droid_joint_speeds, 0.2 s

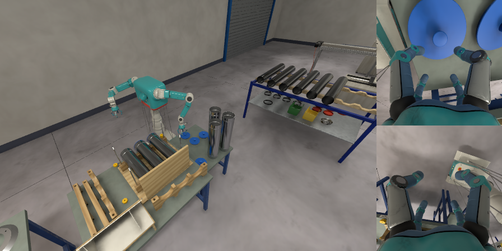R joints 68 39 -61 99 -104 96 99, 452 -137 346, 0 0 -100, -87 49 0, 79, tips 0 -46 123, 47 0 123, 0 46 123, -47 0 123. L joints -67 56 -18 115 0 -32 -4, -76 477 83, 8 14 -99, -69 72 5, 75, tips 0 44 123, 44 0 123, 0 -44 123, -44 0 123. Torso joints 432. Base. Camera 859 1682 1464, -50 -58 -64, -73 68 -4

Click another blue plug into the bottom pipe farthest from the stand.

[0.00, 0.00, 0.00, 0.01, 0.00, 0.00, 0.00, 0.37, 0.000, 0.000, 0.000, 0.000, 0.000, 0.000, 0.000, 0.000, 0.000, 0.000, 0.000, 0.000, 0.01, 0.68, -0.43, -0.28, 0.31, 0.76, 0.47, 0.40, 0.000, 0.000, 0.000, 0.000, 0.000, 0.000, 0.000, 0.000, 0.000, 0.000, 0.000, 0.000, -0.001, 0.000, 0.000, 0.00]
